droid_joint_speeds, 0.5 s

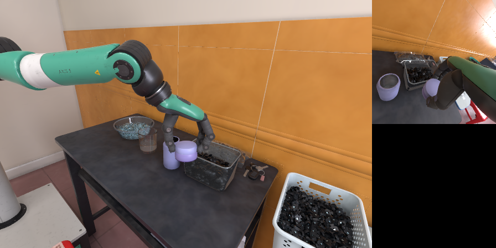R joints -27 34 64 19 -64 -25, 700 414 164, -3 6 -100, 64 77 3, 56, tips 21 18 153, 30 95 155, 5 94 154. Camera 980 58 428, -57 72 -40, 77 63 3

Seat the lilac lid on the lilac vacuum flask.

[-0.15, -0.01, 0.11, 0.26, -0.42, -0.78, 0.65, 0.000, 0.000, 0.000, 0.000, 0.000, 0.000, 0.000, 0.000, 0.000]
